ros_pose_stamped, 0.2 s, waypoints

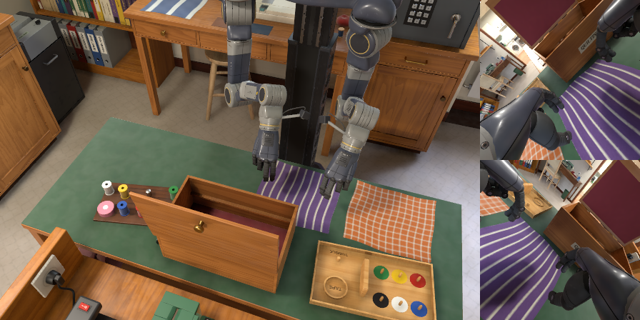R 417 44 76, 2 0 -100, 97 26 2, 46, tips 15 16 125, 24 78 126, 6 77 125, -10 40 66, -21 39 59. L 407 236 76, 2 -1 -100, -99 14 -2, 46, tips 15 -16 125, 24 -77 125, 6 -77 125, -10 -41 66, -21 -39 60. Base. Camera 1195 304 1040, -60 -28 -75, -41 91 -2
right_pose: {position: {x: 0.4171, y: 0.0438, z: 0.0760}, orientation: {x: 0.610, y: 0.793, z: 0.006, w: 0.006}}
right_gripper: {position: 0.0462}
right_thumb: {thumb_x: 0.0147, thumb_y: 0.0163, thumb_z: 0.1247}
right_index: {index_x: 0.0240, index_y: 0.0776, index_z: 0.1255}
right_middle: {middle_x: 0.0065, middle_y: 0.0774, middle_z: 0.1254}
right_ring: {ring_x: -0.0100, ring_y: 0.0401, ring_z: 0.0658}
right_little: {little_x: -0.0214, little_y: 0.0387, little_z: 0.0591}
left_pose: {position: {x: 0.4069, y: 0.2360, z: 0.0760}, orientation: {x: -0.654, y: 0.756, z: -0.007, w: 0.004}}
left_gripper: {position: 0.0457}
left_thumb: {thumb_x: 0.0150, thumb_y: -0.0165, thumb_z: 0.1246}
left_index: {index_x: 0.0236, index_y: -0.0771, index_z: 0.1252}
left_middle: {middle_x: 0.0060, middle_y: -0.0773, middle_z: 0.1255}
left_ring: {ring_x: -0.0102, ring_y: -0.0406, ring_z: 0.0658}
left_little: {little_x: -0.0211, little_y: -0.0392, little_z: 0.0597}
base: {forward: 0.0000, left: 0.0000, turn_left: 0.000}

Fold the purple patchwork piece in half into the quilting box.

right_pose: {position: {x: 0.4168, y: 0.0433, z: 0.0634}, orientation: {x: 0.610, y: 0.792, z: 0.006, w: 0.006}}
right_thumb: {thumb_x: 0.0148, thumb_y: 0.0161, thumb_z: 0.1247}
right_middle: {middle_x: 0.0064, middle_y: 0.0770, middle_z: 0.1254}
right_ring: {ring_x: -0.0100, ring_y: 0.0400, ring_z: 0.0659}
right_little: {little_x: -0.0211, little_y: 0.0387, little_z: 0.0592}
left_pose: {position: {x: 0.4059, y: 0.2367, z: 0.0624}, orientation: {x: -0.654, y: 0.757, z: -0.005, w: 0.005}}
left_gripper: {position: 0.0459}
left_thumb: {thumb_x: 0.0151, thumb_y: -0.0163, thumb_z: 0.1246}
left_middle: {middle_x: 0.0060, middle_y: -0.0778, middle_z: 0.1254}
left_little: {little_x: -0.0216, little_y: -0.0393, little_z: 0.0593}
